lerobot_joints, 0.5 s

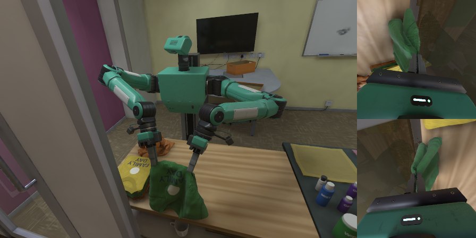R joints 115 10 -117 77 -80 47 -28, 746 53 1005, 47 28 -84, -87 -1 -49, 5. L joints 90 42 -78 89 -100 69 -47, 750 200 1010, 49 -28 -83, 86 1 51, 2. Torso joints 542. Base. Camera 1183 315 1458, -83 -28 -48, -28 96 -7
{"right_j1.pos": 115.0, "right_j2.pos": 10.0, "right_j3.pos": -116.7, "right_j4.pos": 77.1, "right_j5.pos": -79.8, "right_j6.pos": 47.3, "right_j7.pos": -27.5, "right_grip.pos": 4, "left_j1.pos": 90.4, "left_j2.pos": 42.4, "left_j3.pos": -78.3, "left_j4.pos": 88.8, "left_j5.pos": -100.1, "left_j6.pos": 69.0, "left_j7.pos": -46.9, "left_grip.pos": 2, "t1.pos": 542.3, "forward.pos": 0.0, "left.pos": 0.0, "turn_left.pos": 0.0}

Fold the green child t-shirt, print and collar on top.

{"right_j1.pos": 118.2, "right_j2.pos": 11.3, "right_j3.pos": -120.7, "right_j4.pos": 87.8, "right_j5.pos": -84.7, "right_j6.pos": 43.2, "right_j7.pos": -16.9, "right_grip.pos": 0, "left_j1.pos": 88.5, "left_j2.pos": 47.5, "left_j3.pos": -79.4, "left_j4.pos": 99.4, "left_j5.pos": -102.7, "left_j6.pos": 67.7, "left_j7.pos": -40.8, "left_grip.pos": 0, "t1.pos": 540.3, "forward.pos": -0.1, "left.pos": 0.0, "turn_left.pos": 0.0}
